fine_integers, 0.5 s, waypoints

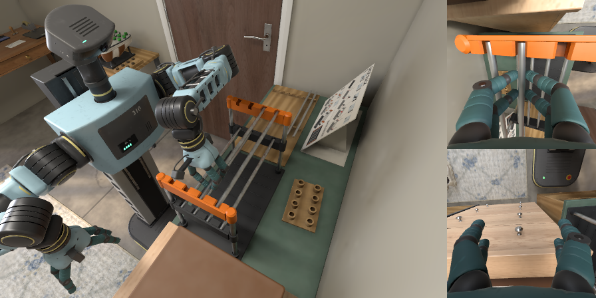R 302 -342 254, 0 0 -100, 0 100 0, 112, tips 19 -66 131, 19 66 131, -19 66 131, -19 -66 131. L 468 -27 327, 26 3 -97, -96 -5 -26, 8, tips 19 12 131, 19 -12 131, -19 -12 132, -19 13 131. Base. Camera 707 -274 835, -41 52 -75, 83 55 -7
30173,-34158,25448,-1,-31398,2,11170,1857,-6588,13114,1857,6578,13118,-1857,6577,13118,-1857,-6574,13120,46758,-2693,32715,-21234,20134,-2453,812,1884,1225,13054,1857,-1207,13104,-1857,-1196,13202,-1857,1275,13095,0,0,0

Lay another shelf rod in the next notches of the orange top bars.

30192,-34132,25448,-2,-31407,17,11170,1857,-6583,13117,1857,6567,13123,-1857,6567,13123,-1857,-6567,13123,46778,-2631,32645,-21235,20130,-2443,1830,1884,1630,13048,1857,-1749,13087,-1857,-1842,13086,-1857,1780,13092,13,-10,1
